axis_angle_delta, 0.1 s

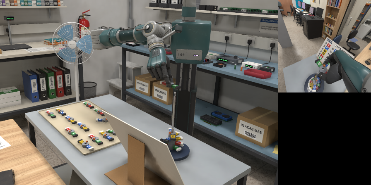R 583 -17 1149, 3 42 -91, 100 -6 0, 13, tips 16 27 124, 16 66 125, 6 45 63, -10 42 56, -22 41 51. Base. Camera 1581 106 1457, -92 -22 -33, -24 97 2

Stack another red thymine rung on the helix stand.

position: -0.1 0.1 -0.1; gripper: 0.0; thumb: 0.1 1.2 -0.3; index: 0.1 -1.2 -0.3; middle: 0.0 0.0 0.0; ring: 0.0 0.0 0.0; little: 0.1 0.0 0.0
base: 0.0 0.0 0.0
